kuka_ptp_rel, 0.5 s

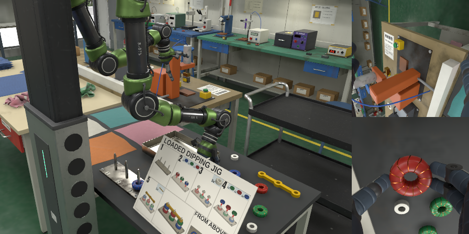R joints 15 -6 82 -12 -110 -18, 337 -312 79, 7 -1 -100, 100 4 7, 47, tips 0 -32 145, 12 32 147, -12 31 147. L joints -3 14 101 0 -107 3, 656 200 358, 74 0 -67, -67 -1 -74, 126, tips 0 75 145, 12 -74 147, -12 -74 147. Torso joints 841. Base. Camera -507 -1023 814, 63 67 -41, 73 -68 2

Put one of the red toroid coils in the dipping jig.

R: PTP_REL {A1 -16.19, A2 -9.12, A3 9.49, A4 8.91, A5 -0.19, A6 15.52}
R: GRIP(32.2)
L: PTP_REL {A1 0.00, A2 0.11, A3 -0.21, A4 0.00, A5 0.07, A6 0.00}
